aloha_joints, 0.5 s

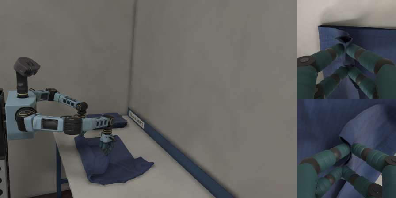R joints 97 40 -107 84 -84 79 19, 540 -214 923, 0 -1 -100, -92 -39 0, 0, tips 18 -2 130, 19 13 130, -19 -1 129, -19 -12 130. L joints 75 57 -87 106 -101 83 48, 457 237 872, 0 0 -100, 100 -3 0, 0, tips 19 6 132, 19 -9 133, -19 -5 133, -19 10 132. Torso joints 693. Base. Camera 108 -1726 1750, 41 87 -27, 91 -40 9
[1.303, 0.990, -1.517, 1.855, -1.760, 1.448, 0.841, 0.00, 0.019, 0.006, 0.132, 0.019, -0.009, 0.133, -0.019, -0.005, 0.133, -0.019, 0.010, 0.132, 1.695, 0.705, -1.859, 1.466, -1.458, 1.377, 0.337, 0.00, 0.018, -0.002, 0.130, 0.019, 0.013, 0.130, -0.019, -0.001, 0.129, -0.019, -0.012, 0.130, 0.693, 0.000, 0.000, 0.000]

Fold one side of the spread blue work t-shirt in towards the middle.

[1.303, 0.992, -1.516, 1.859, -1.761, 1.448, 0.844, 0.00, 0.019, -0.011, 0.124, 0.019, 0.015, 0.120, -0.019, 0.018, 0.119, -0.019, -0.013, 0.120, 1.697, 0.708, -1.860, 1.471, -1.459, 1.377, 0.340, 0.00, 0.018, 0.013, 0.122, 0.019, -0.011, 0.118, -0.019, -0.022, 0.116, -0.019, 0.011, 0.118, 0.693, 0.000, 0.000, 0.000]
